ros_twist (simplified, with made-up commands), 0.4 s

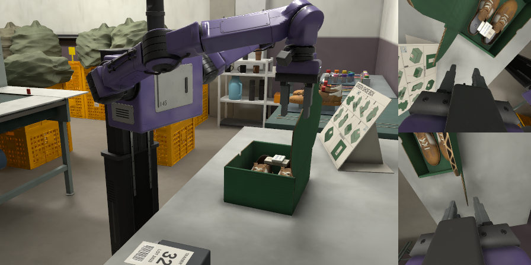R 633 -139 308, 0 0 -100, 98 22 0, 41. L 486 226 298, 2 -1 -100, -83 -56 -1, 41. Base. Camera 982 -964 508, -59 76 -28, 79 61 -1

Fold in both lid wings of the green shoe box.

right_twist: {linear: {x: 0.000, y: 0.000, z: 0.000}, angular: {x: 0.00, y: 0.00, z: 0.00}}
right_gripper: {position: 0.041}
left_twist: {linear: {x: 0.151, y: 0.052, z: 0.010}, angular: {x: 0.02, y: 0.02, z: -0.71}}
left_gripper: {position: 0.041}
cmd_vel: {linear: {x: 0.000, y: 0.000}, angular: {z: 0.000}}
